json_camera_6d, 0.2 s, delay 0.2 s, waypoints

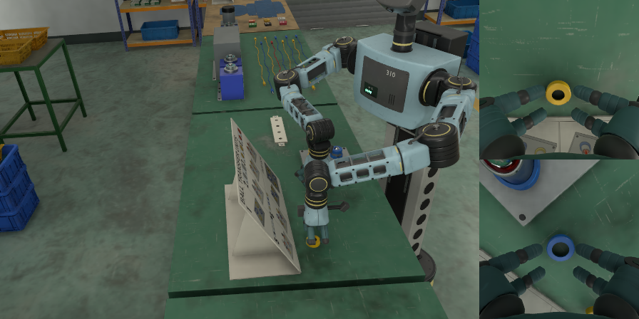R 254 95 1375, 6 83 56, 81 29 -51, 40, tips 19 -28 112, 19 28 112, -19 27 112, -19 -27 112. L 214 227 1203, 6 83 56, 3 56 -83, 33, tips 19 25 109, 19 -25 110, -19 -25 109, -19 25 110. Base. Camera 889, -6 -83 -56
{"right": {"position": [0.254, 0.095, 1.375], "rotation": [0.581, -0.486, 0.653, 0.811, 0.287, -0.509], "gripper": 0.040, "thumb": [0.019, -0.028, 0.112], "index": [0.019, 0.028, 0.112], "middle": [-0.019, 0.027, 0.112], "ring": [-0.019, -0.027, 0.112]}, "left": {"position": [0.214, 0.227, 1.203], "rotation": [0.998, -0.067, -0.008, 0.031, 0.556, -0.830], "gripper": 0.033, "thumb": [0.019, 0.025, 0.109], "index": [0.019, -0.025, 0.110], "middle": [-0.019, -0.025, 0.109], "ring": [-0.019, 0.025, 0.110]}, "base": [0.000, 0.000, 0.000]}

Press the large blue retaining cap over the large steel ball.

{"right": {"position": [0.257, 0.106, 1.378], "rotation": [0.587, -0.480, 0.652, 0.807, 0.286, -0.516], "gripper": 0.040, "thumb": [0.019, -0.028, 0.112], "index": [0.019, 0.028, 0.112], "middle": [-0.019, 0.027, 0.112], "ring": [-0.019, -0.028, 0.112]}, "left": {"position": [0.214, 0.227, 1.203], "rotation": [0.998, -0.057, -0.020, 0.015, 0.555, -0.832], "gripper": 0.033, "thumb": [0.019, 0.025, 0.110], "index": [0.019, -0.025, 0.110], "middle": [-0.019, -0.024, 0.109], "ring": [-0.019, 0.024, 0.109]}, "base": [0.000, 0.000, 0.000]}
